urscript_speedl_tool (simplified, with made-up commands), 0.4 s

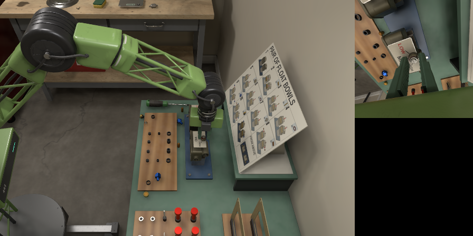R 106 844 655, 0 100 0, 100 0 -9, 21. Base. Camera 1866, 1 75 67, 100 -1 0

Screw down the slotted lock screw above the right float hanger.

speedl(in_tool([0.000, 0.000, 0.000, 0.00, 0.00, -1.52]), a=5)
rq_move(204)
set_base([0.000, 0.000, 0.000])
